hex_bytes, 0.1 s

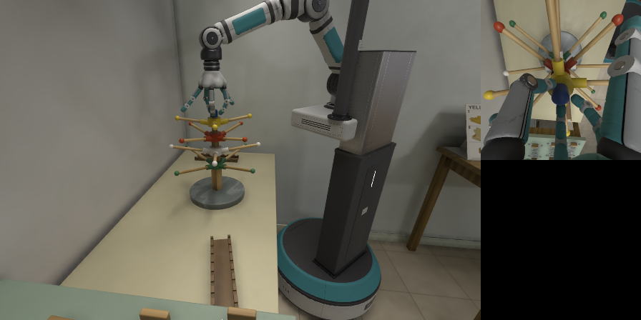R -104 194 908, 1 100 0, 59 -1 -81, 37, tips 0 -26 147, 112 -37 130, 16 21 147, -16 22 147, -112 -36 130. Base. Camera 576, 0 41 91, 100 0 0

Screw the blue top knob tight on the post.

8008008007FC7EB570C41800800800800800800800800800800800800800800800800800800
